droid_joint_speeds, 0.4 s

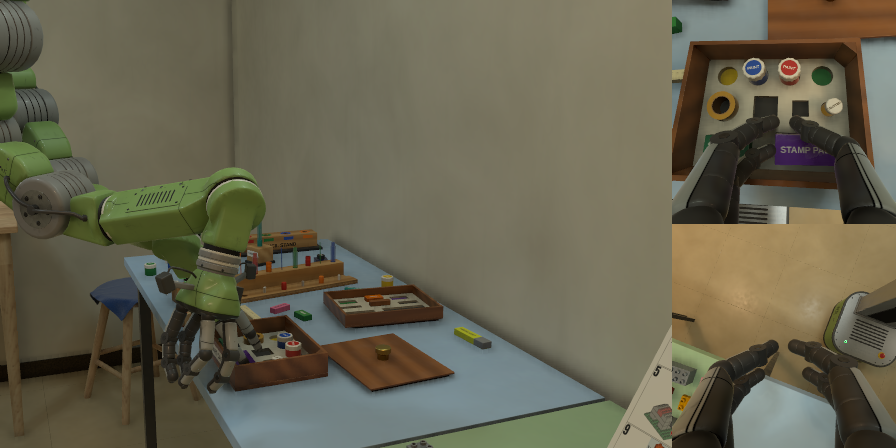R joints 43 -16 62 56 35 -140 -106, 302 -507 127, -31 -13 -94, -39 92 0, 10, tips 18 -13 147, 18 13 147, -18 29 147, -18 -31 147. L joints -58 29 3 54 127 89 -53, 465 -218 42, 48 6 -88, 1 -100 -6, 10, tips 18 13 147, 18 -13 147, -18 -17 146, -18 69 145. Torso joints 767. Base. Camera 90 -1535 572, 38 90 -21, 92 -39 1

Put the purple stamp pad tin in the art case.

[0.00, 0.00, 0.00, 0.00, 0.00, 0.00, 0.00, 0.92, 0.000, 0.000, 0.000, 0.000, 0.000, 0.000, 0.000, 0.000, 0.000, 0.000, 0.000, 0.000, 0.02, 0.01, 0.00, -0.01, 0.03, -0.01, -0.01, 0.92, 0.000, 0.000, 0.000, 0.000, 0.000, 0.000, 0.000, -0.041, 0.006, 0.000, 0.022, -0.003, 0.000, 0.000, 0.000, 0.000]
